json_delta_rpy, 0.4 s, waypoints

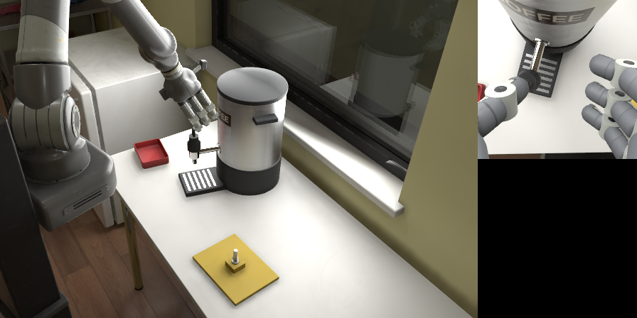R 582 94 328, 39 -14 -91, -28 -96 3, 59, tips 0 -42 176, 30 40 178, 0 40 178, -30 40 178. Camera -319 -866 1163, 60 52 -61, 67 -74 3

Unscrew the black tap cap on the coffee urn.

{"arm": {"position": {"x": 4.9, "y": 39.8, "z": -16.7}, "rotation": {"roll": -3.0, "pitch": 1.0, "yaw": -0.4}, "thumb": {"thumb_x": 0.0, "thumb_y": -0.7, "thumb_z": 0.3}, "index": {"index_x": 0.0, "index_y": 0.1, "index_z": -0.1}, "middle": {"middle_x": 0.0, "middle_y": 0.1, "middle_z": -0.1}, "ring": {"ring_x": 0.0, "ring_y": 0.1, "ring_z": -0.1}}}
